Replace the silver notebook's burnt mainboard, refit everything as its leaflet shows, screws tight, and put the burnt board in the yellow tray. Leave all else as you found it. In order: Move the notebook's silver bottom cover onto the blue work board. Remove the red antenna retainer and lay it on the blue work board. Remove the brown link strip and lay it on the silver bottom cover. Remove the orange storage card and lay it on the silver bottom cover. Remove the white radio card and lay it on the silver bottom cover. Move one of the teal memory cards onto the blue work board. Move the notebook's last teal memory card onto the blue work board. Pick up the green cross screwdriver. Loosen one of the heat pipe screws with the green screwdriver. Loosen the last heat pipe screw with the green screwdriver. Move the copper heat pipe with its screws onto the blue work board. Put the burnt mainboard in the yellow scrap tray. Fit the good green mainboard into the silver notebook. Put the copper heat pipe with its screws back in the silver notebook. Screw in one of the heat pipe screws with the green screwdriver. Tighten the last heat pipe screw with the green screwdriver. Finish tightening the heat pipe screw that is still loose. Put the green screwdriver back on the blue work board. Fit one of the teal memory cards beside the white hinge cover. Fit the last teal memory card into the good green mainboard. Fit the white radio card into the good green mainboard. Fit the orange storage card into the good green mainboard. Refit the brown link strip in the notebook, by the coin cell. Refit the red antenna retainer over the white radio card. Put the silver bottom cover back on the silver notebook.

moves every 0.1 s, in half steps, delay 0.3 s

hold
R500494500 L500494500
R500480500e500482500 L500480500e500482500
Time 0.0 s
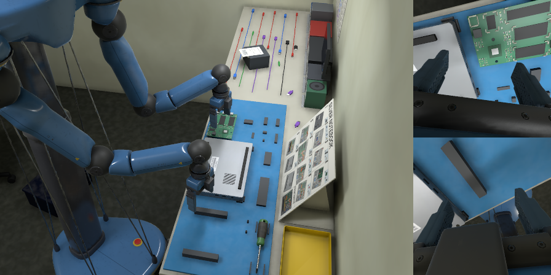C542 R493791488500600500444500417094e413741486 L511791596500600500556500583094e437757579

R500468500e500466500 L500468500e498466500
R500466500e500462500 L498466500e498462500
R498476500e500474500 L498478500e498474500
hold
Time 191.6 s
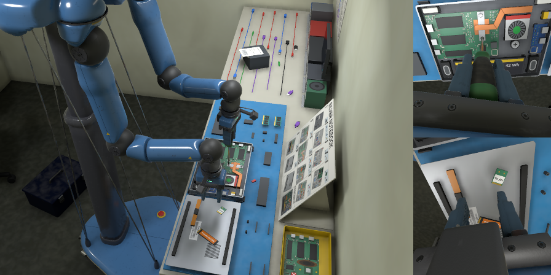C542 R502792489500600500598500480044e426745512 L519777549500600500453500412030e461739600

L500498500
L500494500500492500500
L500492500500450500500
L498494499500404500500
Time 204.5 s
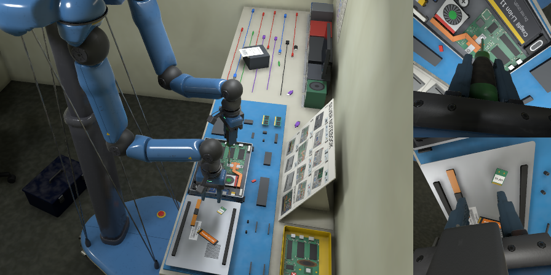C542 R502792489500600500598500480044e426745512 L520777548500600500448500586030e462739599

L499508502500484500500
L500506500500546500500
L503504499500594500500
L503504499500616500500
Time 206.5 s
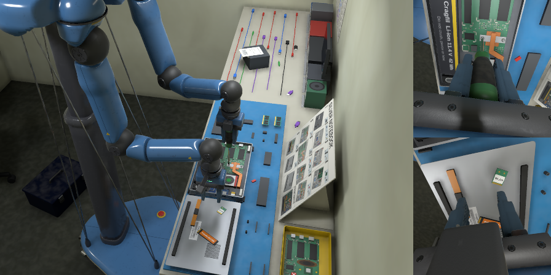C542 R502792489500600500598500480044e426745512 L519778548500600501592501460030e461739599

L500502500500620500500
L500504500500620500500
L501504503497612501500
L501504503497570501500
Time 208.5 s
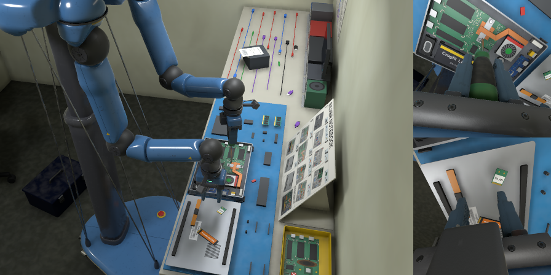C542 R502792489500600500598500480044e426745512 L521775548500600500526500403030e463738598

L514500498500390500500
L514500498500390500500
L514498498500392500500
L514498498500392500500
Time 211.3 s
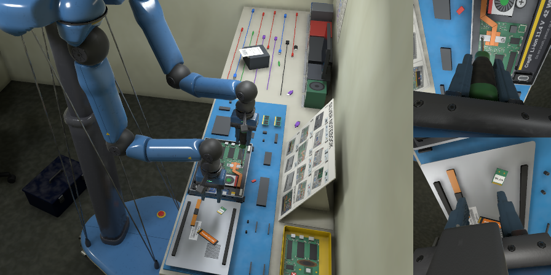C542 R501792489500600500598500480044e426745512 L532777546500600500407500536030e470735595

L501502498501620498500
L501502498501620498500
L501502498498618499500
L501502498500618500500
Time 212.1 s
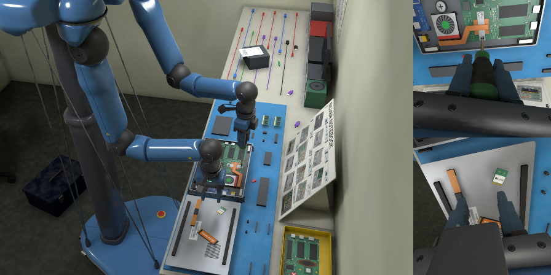C542 R502792490500600500598500480044e426745512 L532777546499600501564500577030e471734594

L498502499498618499500
L498502499500618500500
L498502499500620500500
L500502500498620499500
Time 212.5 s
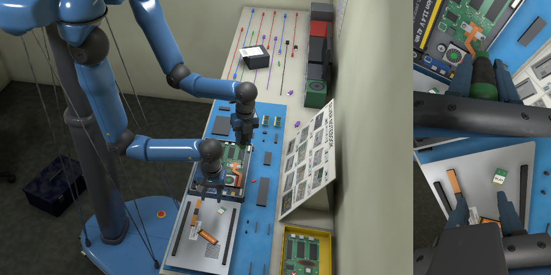C542 R502792490500600500598500480044e426745512 L532777546500600500600500509030e471734594

L499502502497618501500
L499502502498618499500
L500502500500620500500
L500502500500618500500
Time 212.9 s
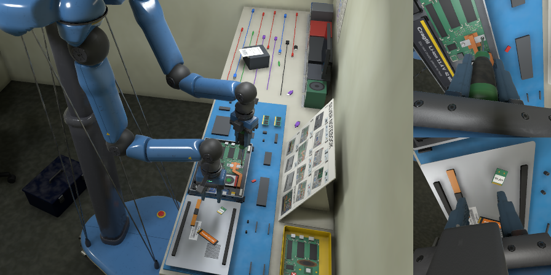C542 R502792489500600500598500480044e426745512 L531777546500600501569501428030e470735594

L499502502500610500500
L499502502497568501500
L500502500499524502500
hold
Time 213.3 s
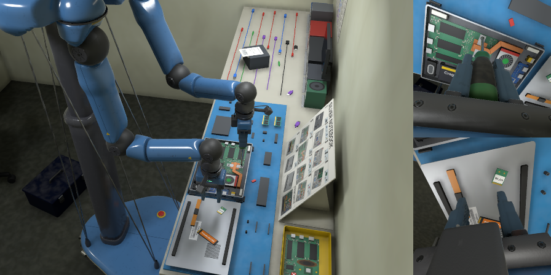C542 R502792489500600500598500480044e426745512 L531777546500600501486501401030e470735594

hold
L500498500
L500494500498490499500
L498492499498448499500
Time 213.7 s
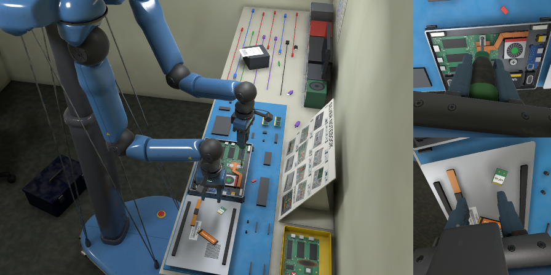C542 R502792490500600500598500480044e426745512 L531777546500600501457501410030e470735594

L498494499500406500500
L498498499500386500500
L501500498500382500500
L501500498500382500500
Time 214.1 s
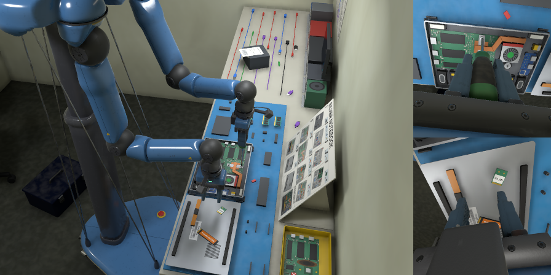C542 R502792489500600500598500480044e426745512 L531776546500600500482500402030e470735595

L501498498500382500500
L501498498500382500500
L501498498500382500500
L502498501500382500500
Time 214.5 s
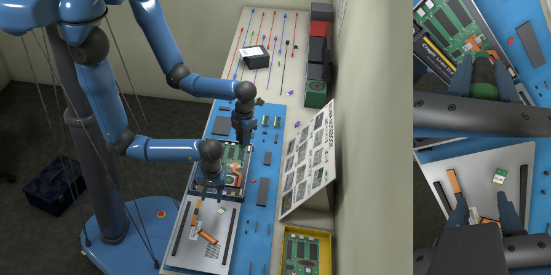C542 R502792489500600500598500480044e426745512 L531776546500600500565500424030e470735594

L502498501500382500500
L502500501500382500500
L502500501500382500500
L502498501500382500500
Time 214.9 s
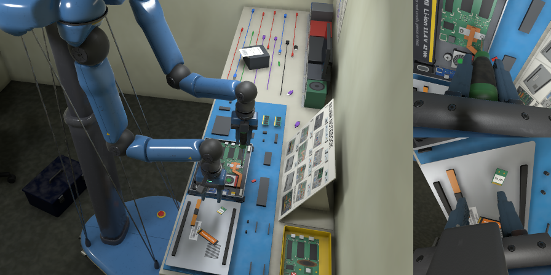C542 R502792489500600500598500480044e426745512 L532776545500600500599500515030e471734594

L502498501500382500500
L499498502500382500500
L499498502498382499500
L499500502498382499500
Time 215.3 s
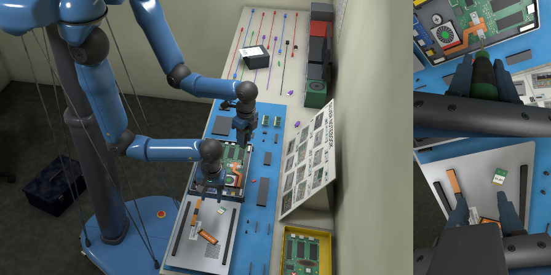C542 R502792489500600500598500480044e426745512 L532776545500600500559500580030e471734594

L499500502500382500500
L499498502500382500500
L499498502500382500500
L497500501500382500500
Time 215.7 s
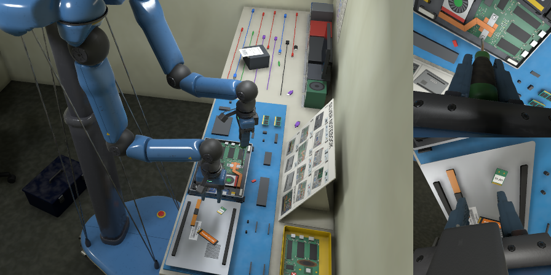C542 R502792489500600500598500480044e426745512 L532776546500600500463500593030e471734594

L497500501500390500500
L497504501500432500500
L499508502500484500500
L500506500500546500500
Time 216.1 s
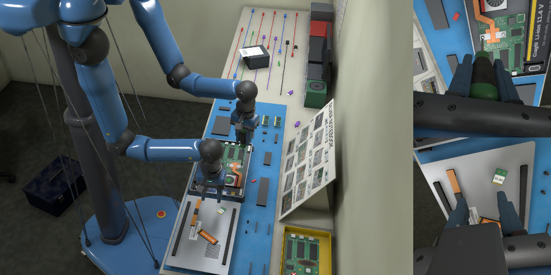C542 R502792489500600500598500480044e426745512 L532776546500600500405500532030e471735594

L500504500500594500500
L501504498500614500500
L503502499500618500500
L501502498500620500500
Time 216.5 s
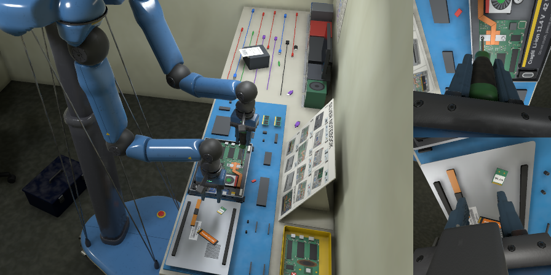C542 R501792489500600500598500480044e426745512 L532777546500600500411500546030e470735595

L501502498500618500500
L501502498500618500500
L501502498500620500500
L501502498498620499500
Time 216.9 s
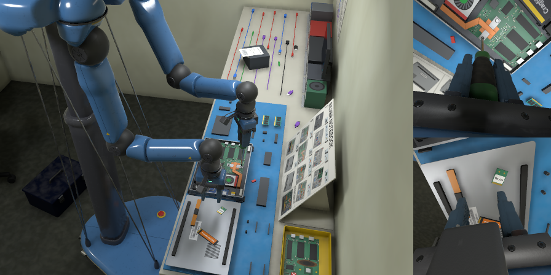C542 R502792489500600500598500480044e426745512 L532777546500600500480500598030e471734594

L501502498498620499500
L499502497498620499500
L499502497499618497500
L499502497498618499500
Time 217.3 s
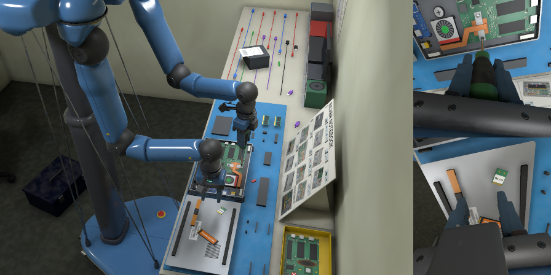C542 R502792489500600500598500480044e426745512 L532777546499600500564500577030e471734594

L500502500500620500500
L498502499498620499500
L498502499498618499500
L498502499498618499500
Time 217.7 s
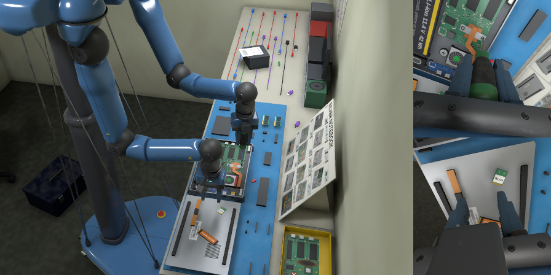C542 R502792490500600500598500480044e426745512 L532777545500600501600500498030e471734594

L500502500498620499500
L500502500499620502500
L500502500499618502500
L499502502498618499500
